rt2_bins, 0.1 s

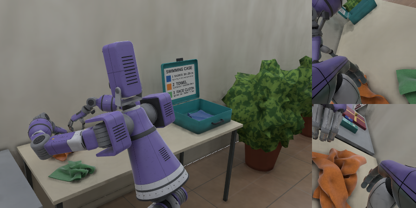R 667 -134 119, 7 -2 -100, 63 78 3, 48, tips 15 15 124, 21 78 125, 4 78 125, -12 79 121. L 577 62 119, 9 -2 -100, 7 100 -1, 53, tips 15 -13 124, 21 -81 125, 4 -81 125, -13 -81 122. Base. Camera -730 958 922, 53 -78 -33, -82 -57 3

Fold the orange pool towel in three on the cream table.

0 131 127 123 128 128 132 129 128 128 128 128 128 128 128 128 128 128 128 128 130 127 123 128 127 122 114 128 128 128 128 128 128 128 128 128 128 128 128 128 128 128
